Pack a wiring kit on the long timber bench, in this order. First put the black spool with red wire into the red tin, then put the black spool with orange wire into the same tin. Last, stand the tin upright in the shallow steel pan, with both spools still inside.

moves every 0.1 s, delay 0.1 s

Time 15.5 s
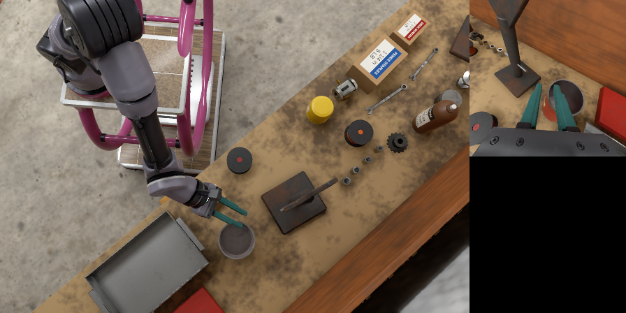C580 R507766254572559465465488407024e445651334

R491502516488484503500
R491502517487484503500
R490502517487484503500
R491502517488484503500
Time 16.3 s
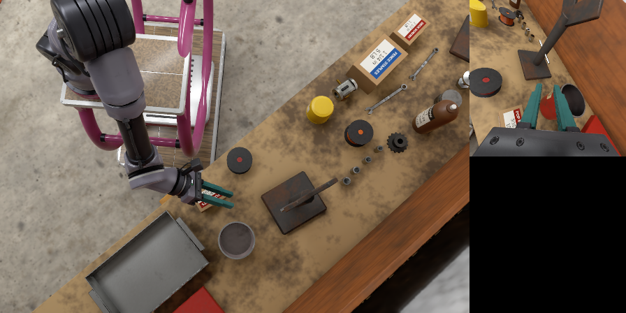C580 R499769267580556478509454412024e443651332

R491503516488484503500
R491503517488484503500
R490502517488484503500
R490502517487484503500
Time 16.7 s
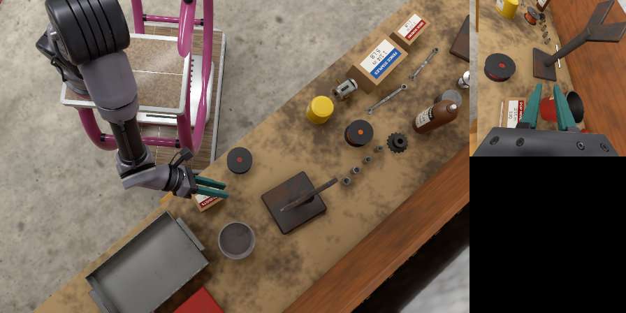C580 R495770274582556487530440426024e441650330

R490503517487484503500
R490504517488485504500
R490503517488485504500
R490503517488484503500
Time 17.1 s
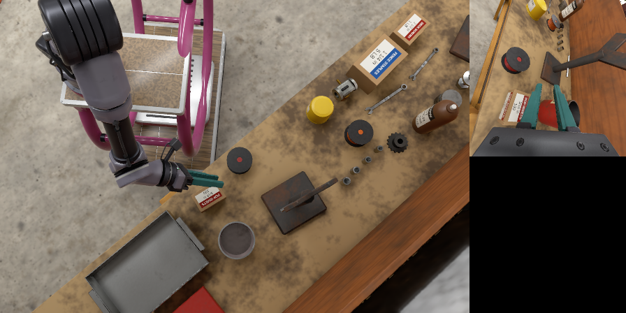C580 R491772280581558495547430447024e438649330

R490503516488484503500e498498502
R490503516488484503500
R490503517488484503500
R489504516488484503500
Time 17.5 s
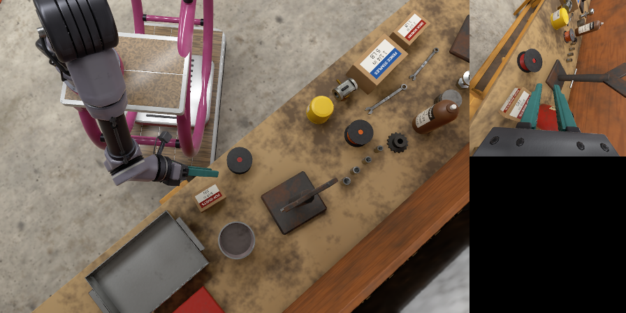C580 R487773287579562503560425472024e437648330

R491507516488485504500
R495512516488486503500
R502521515490488503500
R508528511493491502500
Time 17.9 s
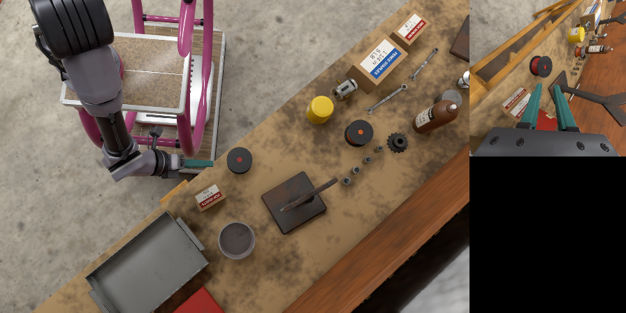C580 R483777293575566508566425499024e436648331

R510526507497495501500
R508519504499498500500
R505509502
R502503502
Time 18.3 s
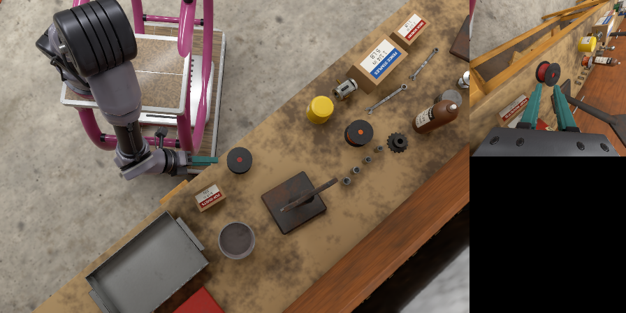C580 R487787296573568511567426510024e444654326

hold
hold
hold
R505504502
R511509503
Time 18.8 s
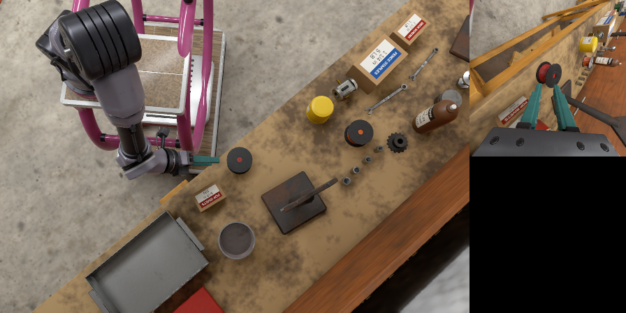C580 R487788297573568511567426510024e445655325

R518514505
R520517505e524515501
R519516505
R516513504
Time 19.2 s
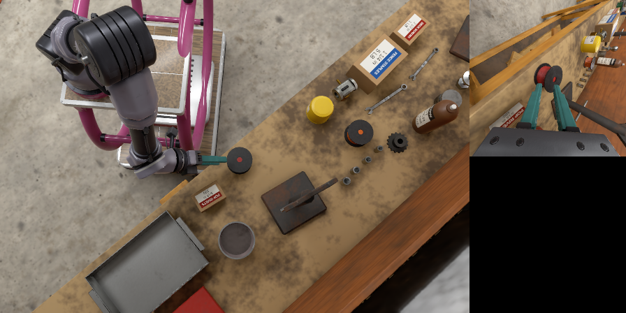C580 R493794298573568511567427510024e452659325

R512510502
R509508502
hold
R501500501
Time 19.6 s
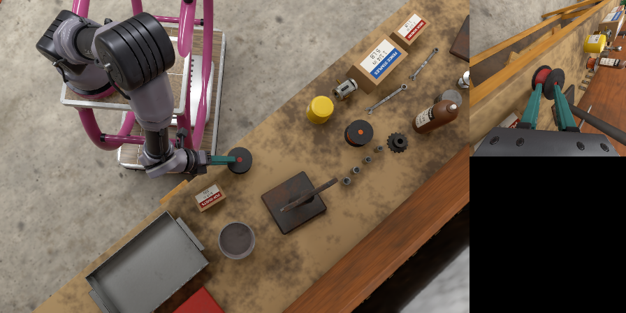C580 R499799299573568511567427510024e458664324

hold
R500499501500500500476
hold
hold
hold
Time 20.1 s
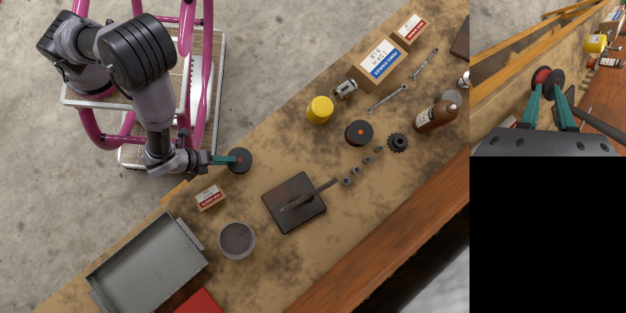C580 R499799299573568511567427510016e458664325

hold
hold
hold
hold
R497493500
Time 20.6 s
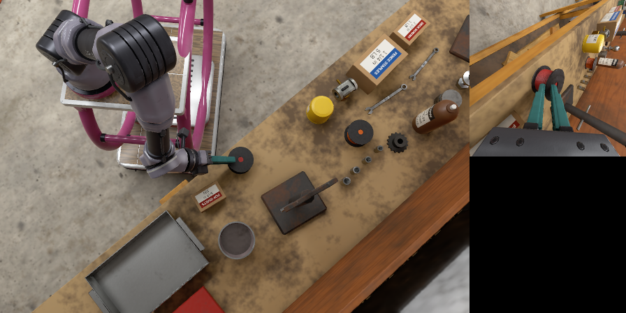C580 R500798299574566511566425510011e458664324

R496483500
R496469501499500502500
R496460500
R495454499500500502500
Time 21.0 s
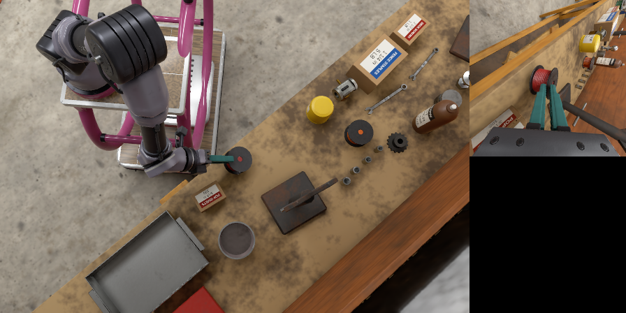C580 R499792299573567511566426510005e453658328

R496452495500500503500
R497451488499501506500
R498454480499501508500
R500458471499502512500e481487521
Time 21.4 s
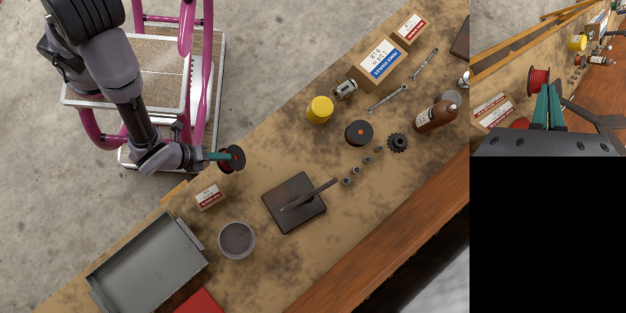C580 R497773296570571510570430510002e437645339

R502463462499503515500
R504466457499503517500
R503469454498504519500
R503470453498504519500e527512499
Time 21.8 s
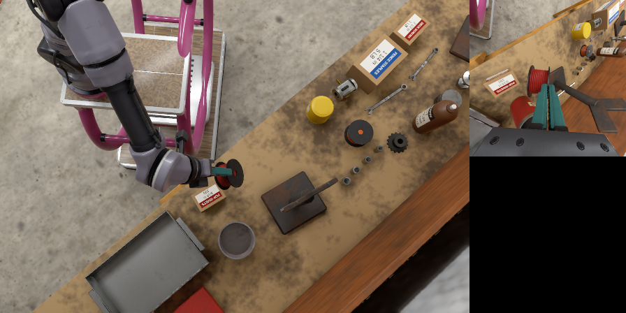C580 R498757282554584507583446509002e433642345

R503470454498503519500
R504473455499503519500
R505477457499503519500
R510491463498503518500
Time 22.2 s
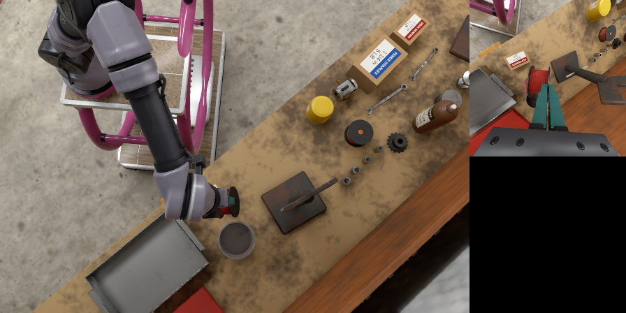C580 R499745262529596503596471505002e445648343

R514504469498503516500
R518517472499502513500
R517522472499502510500
R513520477499501506500
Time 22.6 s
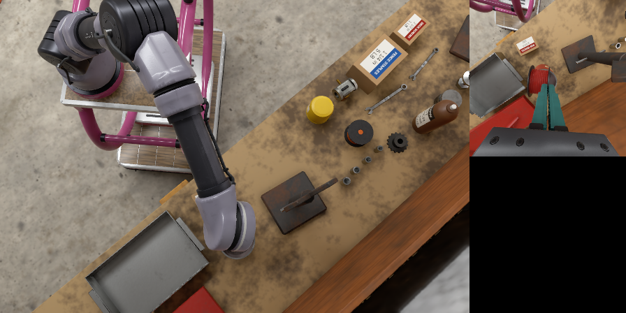C580 R504746248506600501600494502002e461662333

R507512484
R502505492
hold
hold
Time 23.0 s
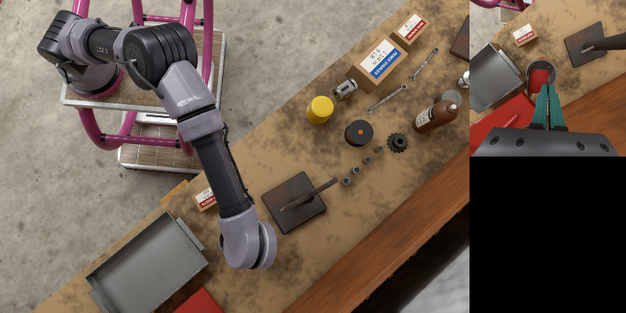C580 R508753240500600500600500501002e466671326

hold
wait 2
R499505501e505504501
R498514502
R499520502
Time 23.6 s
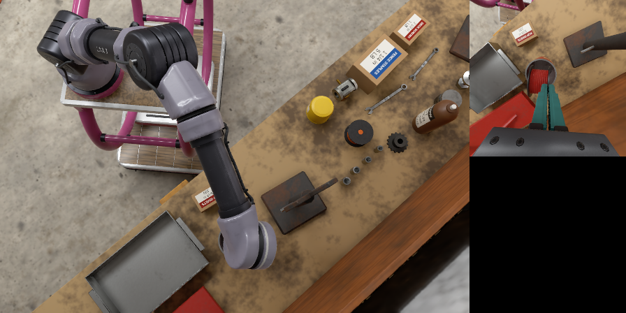C580 R508753240501600500600499501002e467672326

R498520502
R499518501
R499517501
R499515501
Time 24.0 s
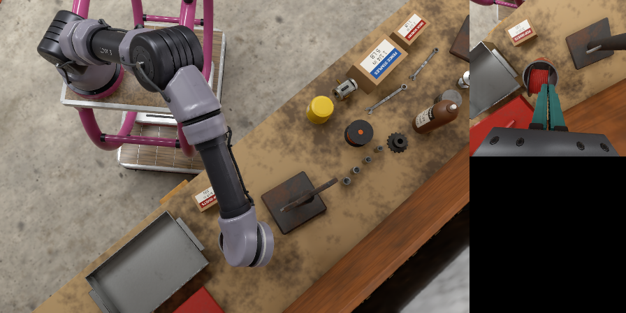C580 R508762240501600500600499501002e469674326

R499515501
R499517501
R499522501
R499527501
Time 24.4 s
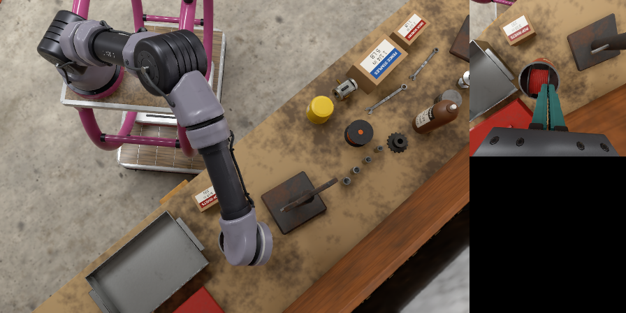C580 R508771240500600500600500501002e471677325

R500530501e510515497
R499530502
R499528502
R499521501
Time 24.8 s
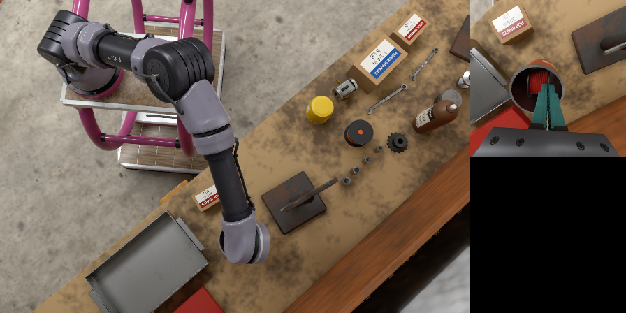C580 R508783240500600500600500501002e474682324

R499515501500500500511
R500506501
hold
hold
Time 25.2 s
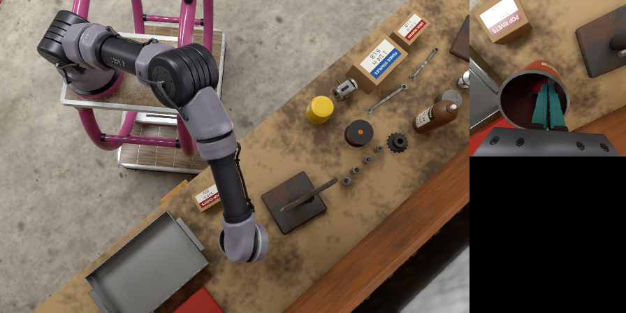C580 R508790240501600500600499501002e476685322

hold
hold
hold
hold
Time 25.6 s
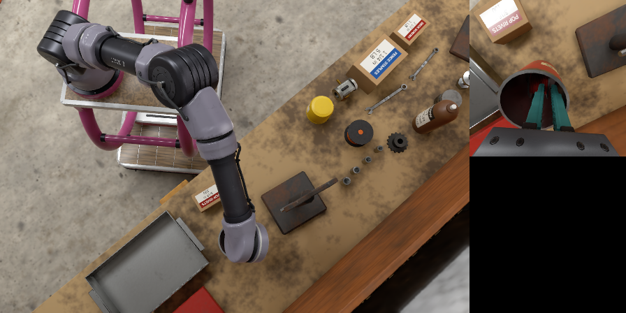C580 R508790240500600500600500501013e476685322

R499490501
R498479501
R498463501
R499453502
R500450505e490480511
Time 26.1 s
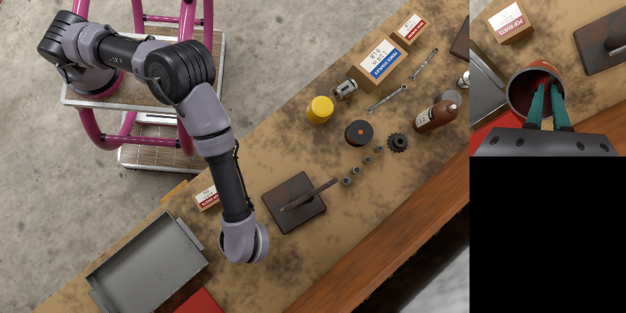C580 R508782240500600500600500501013e474681323

R501455511500500498511e490479514
R503468525500499495500
R505480540501499491500
R509489552501499489500
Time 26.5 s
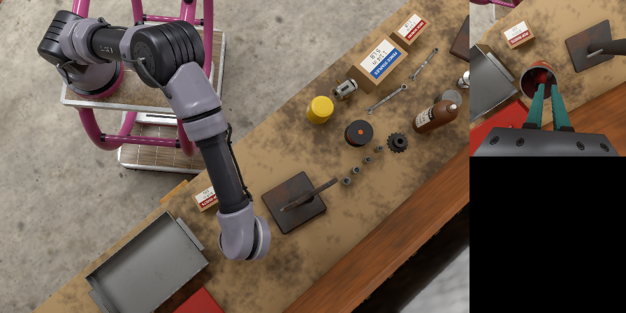C580 R508765245504600500600496501013e469671330

R510493556501498488500
R514496558501498487500e477470533
R517497557501498486500e477474530
R522499556501498486500
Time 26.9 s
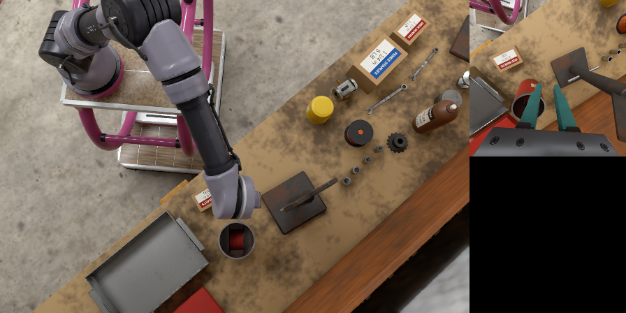C580 R513762267521598501598479503024e459657344

R526501553501498485500
R531503550501498485500
R535505547501498485500
R541508543501498485500e500499504
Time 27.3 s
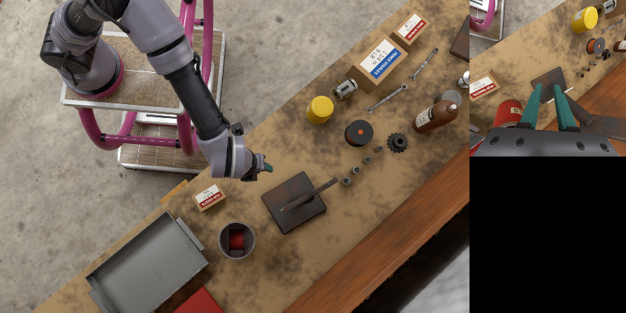C580 R524763289541591503591459506024e451650352

R544510538502499485500e508505501
R548512534501498485500e514509497
R549513529501498485500e519514494
R551514525501498486500
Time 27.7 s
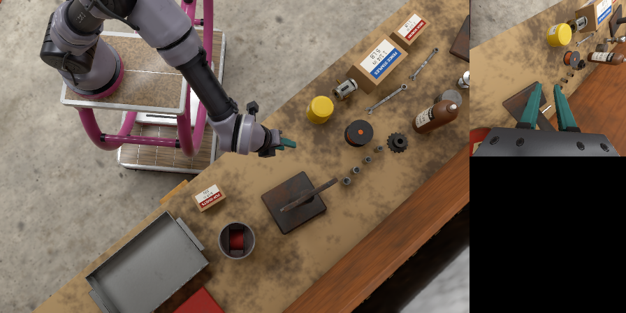C580 R542767305559581506580441507024e453651353

R552516522501499487500
R552520520501499487500
R550523517501499488500
R545527513500499491500
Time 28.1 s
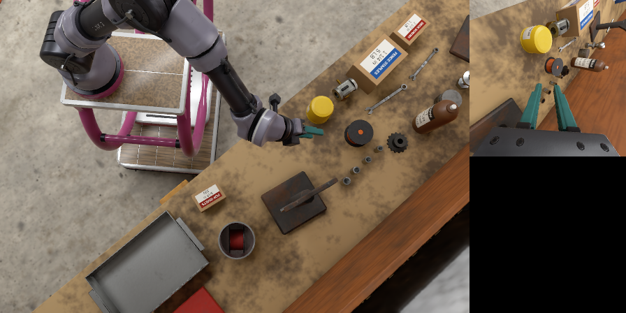C580 R563775315572569509568427508024e464660350

R538529510500499493500
R527525507
R516518503
R507508502
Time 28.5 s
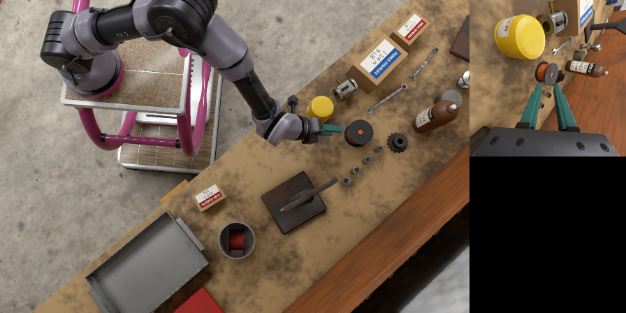C580 R578786319578562510561421508024e477673350

Re504504504
hold
hold
hold
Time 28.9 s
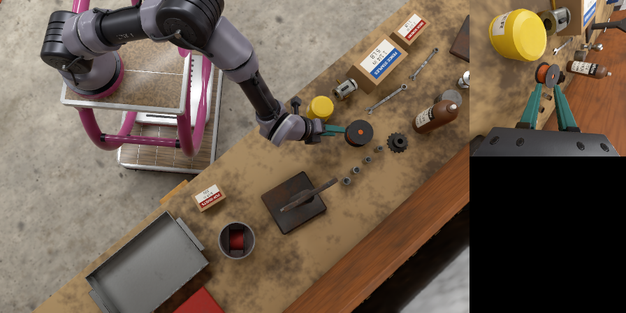C580 R580789320578561510561421508024e480676351

R504502501
R509506502
R512509502
R512509502
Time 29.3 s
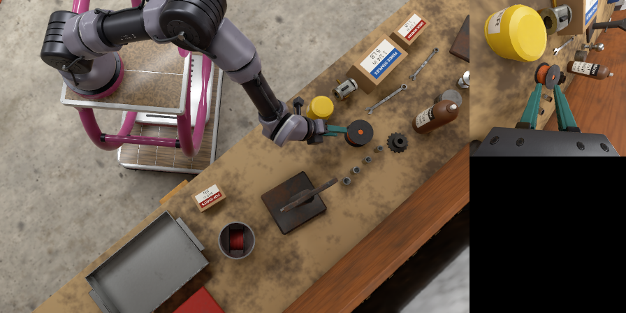C580 R583791320578561510561421508024e481678351

R513509502
R513509503
R513509503
R512508502
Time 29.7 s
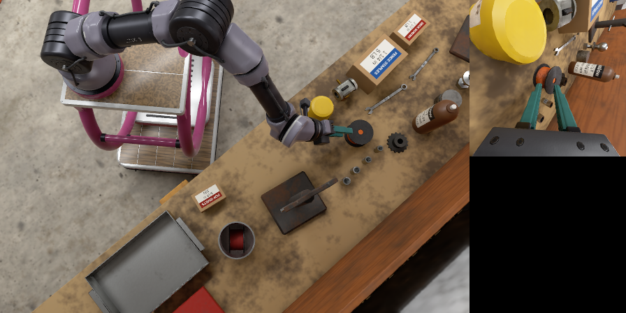C580 R589795321578561510561421508024e484683351

R511508502
R510507502
R506504502
hold
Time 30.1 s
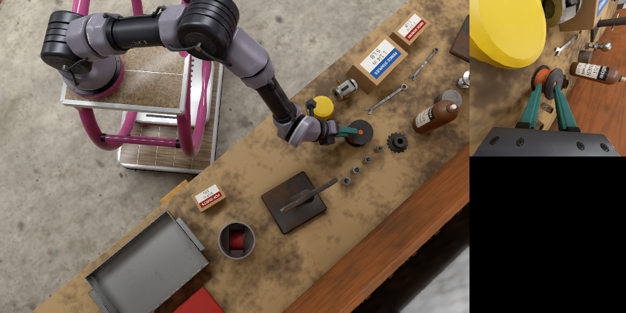C580 R593799321578561510561421508024e487688351

hold
R499498500500500499476
hold
hold
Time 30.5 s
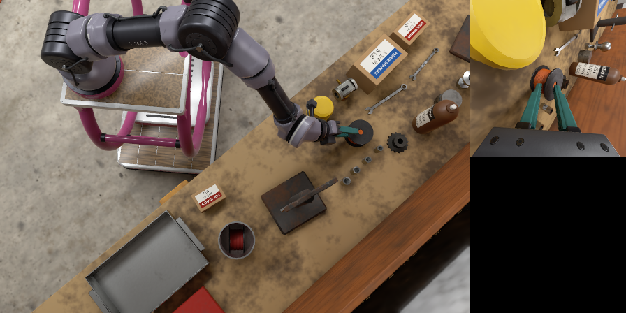C580 R594799321579561510560421508024e488689351

hold
hold
hold
hold
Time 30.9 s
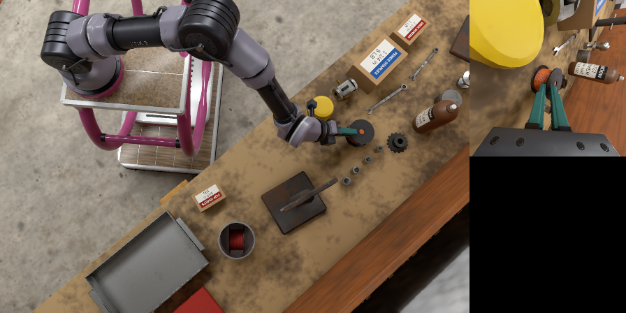C580 R594798321580560510559420508009e488689350

hold
R496492501
R495482501
R495468500
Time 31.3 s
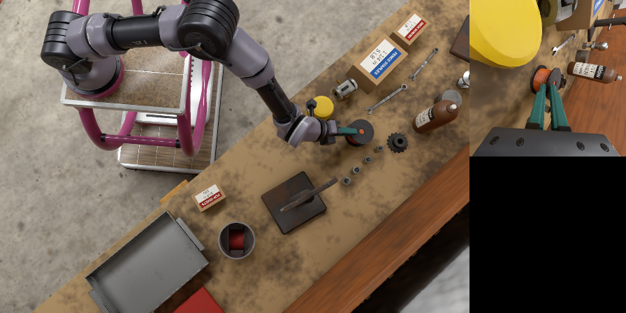C580 R594796321580559510559420508007e487688351

R494459500
R491452499500501502500
R488450497501502502500
R479454491503506503500
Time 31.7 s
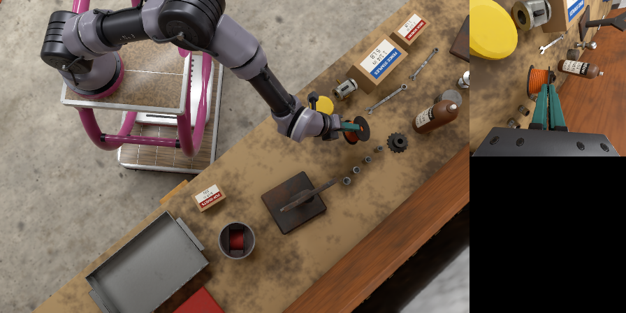C580 R591780320579561509561421507002e480677351

R469461485504510505500e471467506
R461471481506513507500
R457481478507516507500
R454488475507517508500
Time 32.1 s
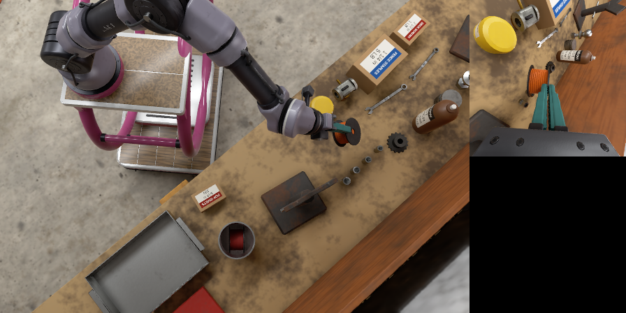C580 R578766314574567502567426492002e468663352

R454491476507517508500
R453491475508517508500
R453491476508517508500e483486512
R453491476508517509500
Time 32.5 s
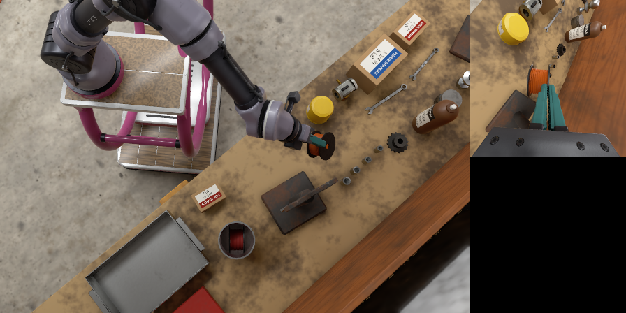C580 R559762303565575493570436468002e458654354

R453492478507517509500
R453492476507518509500
R453491477507518508500
R453491477507517508500
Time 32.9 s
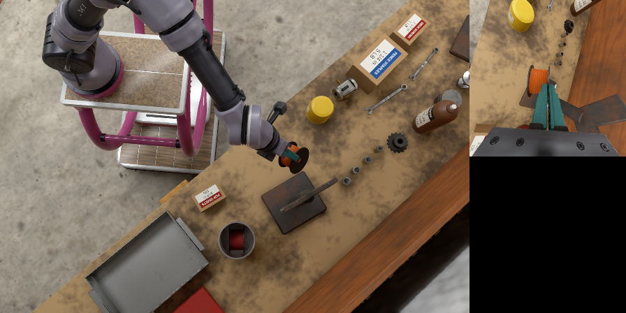C580 R540759293553584486566449445002e452650359

R453491477508517509500
R454491476508517509500e501500508
R456491476507517509500
R460491474507517508500
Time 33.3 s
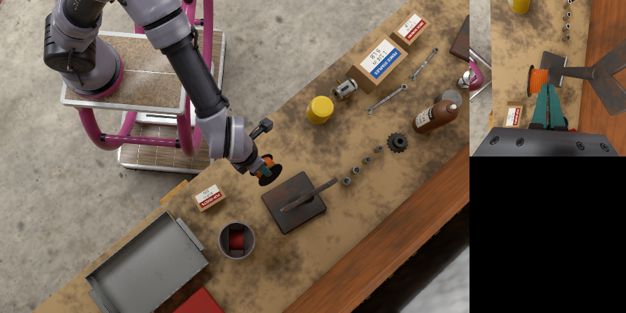C580 R520756283539591485556464425002e450648362

R466491471507517508500
R473492468508517509500
R479492466508517509500
R486493462507517509500
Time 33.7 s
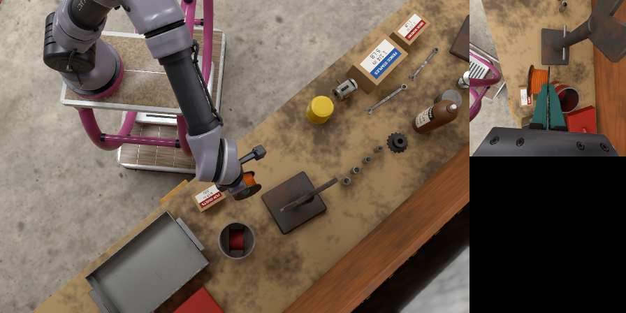C580 R507752270523596488539479410002e454651360

R492493460507517508500
R499494457507517508500
R503494454507517508500
R502498453506516507500
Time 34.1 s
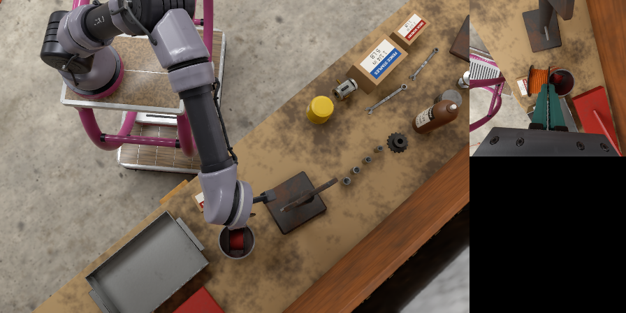C580 R505750253509599494517492402002e466662348

R497502455505513506500e516538451
R493505467503508504500
R492506480502504502500
R494502493
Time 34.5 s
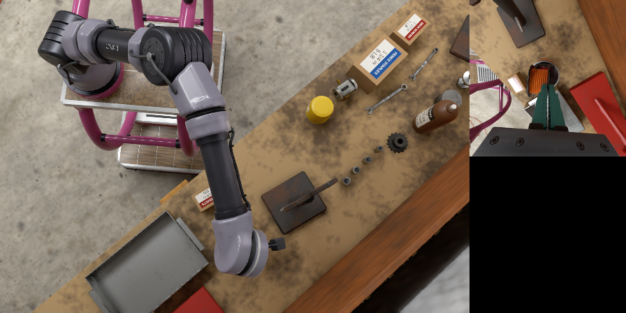C580 R504752236500600500501500400002e473677329

R497500499
R500498502
hold
hold
hold
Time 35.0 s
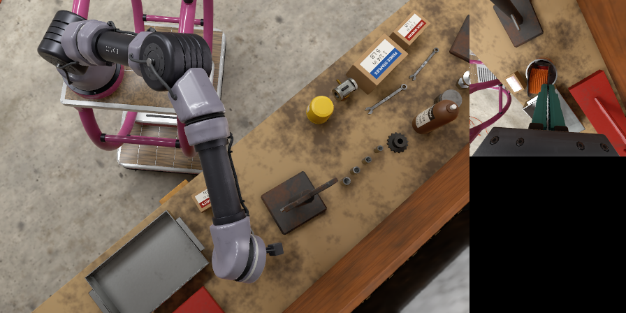C580 R503753235500600500501500400002e473678326

R499506501
R499513501
R500519501
R500519501
R499519501
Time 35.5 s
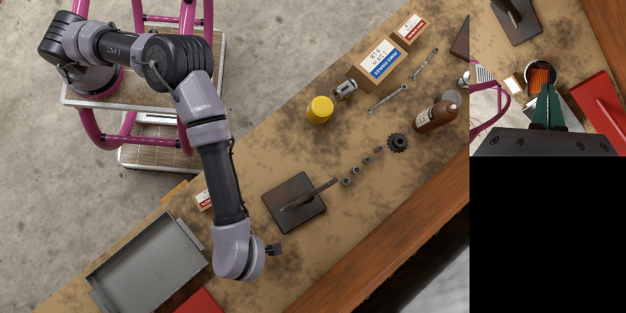C580 R503758235500600500501500400002e474680326

R499517501
R500515501
R500513501
R499512501
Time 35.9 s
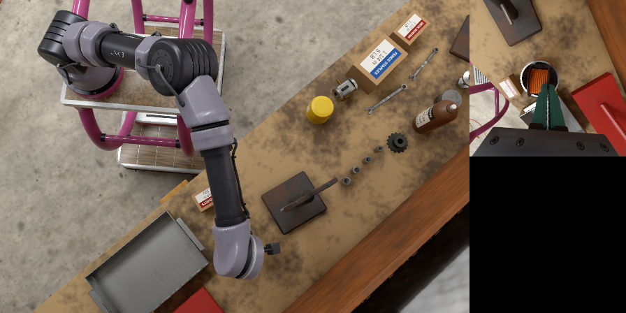C580 R503766235500600500501500400002e476683326

R499511501
R499511501
R499509502500500500511
R499505502
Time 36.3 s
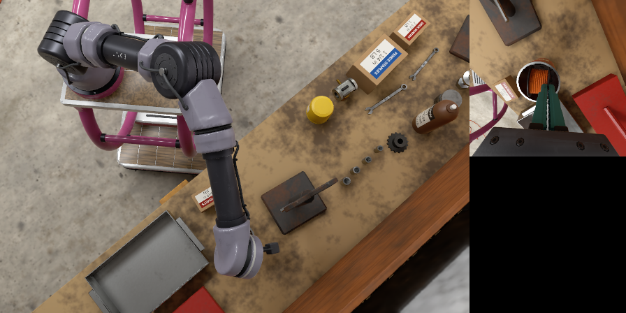C580 R503772235500600500501500400002e477685325

hold
hold
hold
hold
R500491501
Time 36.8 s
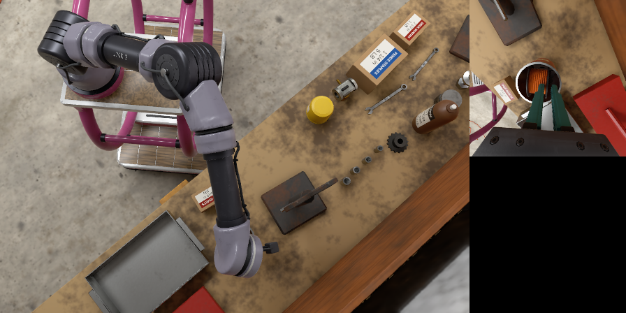C580 R503773235500600500501500400013e477685325

R499483501
R499478502499500498500
R499480504500500496505
R499487507500500492500
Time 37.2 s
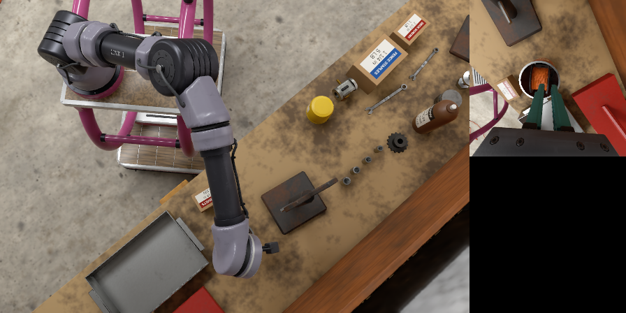C580 R503766235503600500501500400013e475681326

R498495509500500488500e489482508
R498498512500500484500
R498499514500500482500
R498499514500500481500
